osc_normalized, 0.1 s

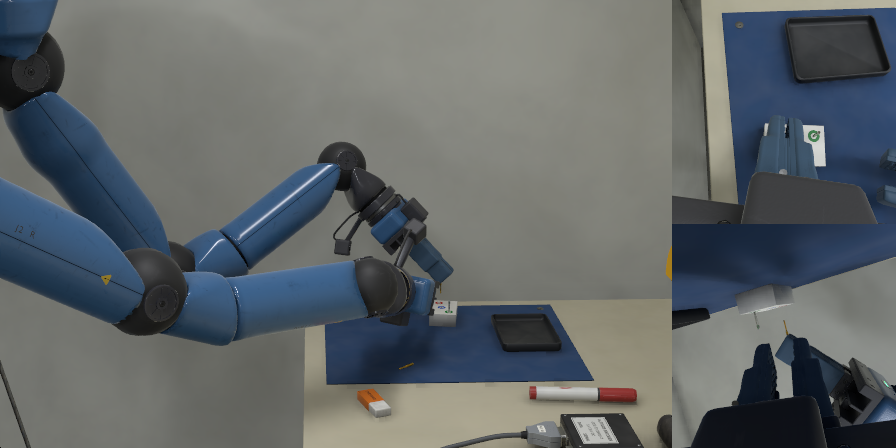R 590 393 65, 26 90 -36, -95 30 6, 16. L 617 481 71, 70 -11 -71, -15 -99 0, 1. Camera 656 -1156 626, -12 95 -28, 99 12 -1

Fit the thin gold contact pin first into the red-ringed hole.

[0.000, 0.000, 0.000, 0.000, 0.000, 0.000, 0.66, -0.006, -0.001, -0.020, 0.015, 0.003, 0.000, 1.00]
